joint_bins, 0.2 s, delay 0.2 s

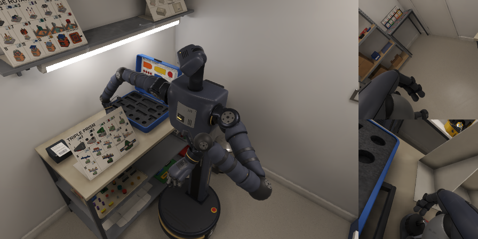R joints -28 89 -47 56 -3 69 21, 147 -636 32, 1 0 -100, 26 97 0, 47, tips 15 16 124, 24 77 126, 6 78 125, -10 40 66, -22 40 59. L joints 58 54 -31 134 69 -100 41, 436 202 385, 0 0 -100, -94 34 0, 21, tips 15 -29 125, 24 -65 125, 7 -65 125, -10 -41 66, -21 -39 60. Torso joints 843. Base. Camera 880 552 1192, -61 -47 -64, -63 78 2

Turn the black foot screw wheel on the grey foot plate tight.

148 126 132 143 60 138 100 113 128 131 128 128 125 128 128 125 128 128 128 128 128 128 128 128 128 128 128 128 128 128 57 128 128 128 128 128 128 128 128 128 128 128 128 128 128 128 128 128 128 128
